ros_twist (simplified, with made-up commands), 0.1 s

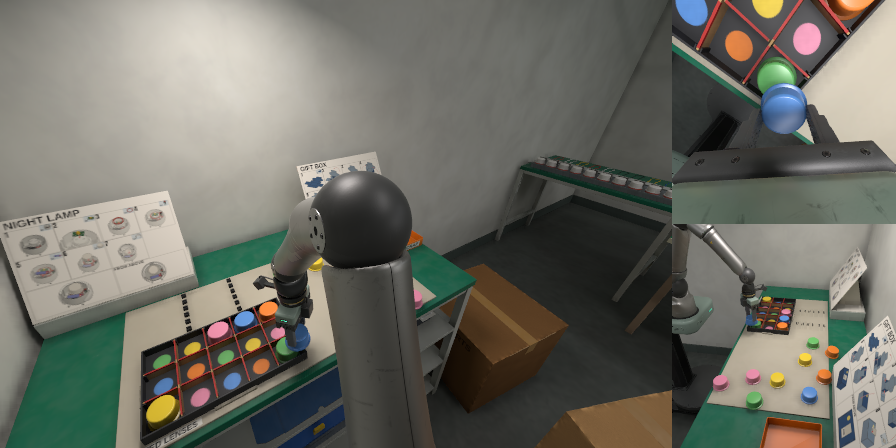R 459 -51 101, 0 0 -100, 70 -71 0, 57. Base. Camera 9 103 708, 73 -45 -52, -52 -85 0

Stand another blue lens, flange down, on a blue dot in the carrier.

twist: {linear: {x: 0.024, y: 0.245, z: 0.000}, angular: {x: 0.00, y: 0.00, z: 0.00}}
gripper: {position: 0.052}
cmd_vel: {linear: {x: 0.000, y: 0.000}, angular: {z: 0.00}}
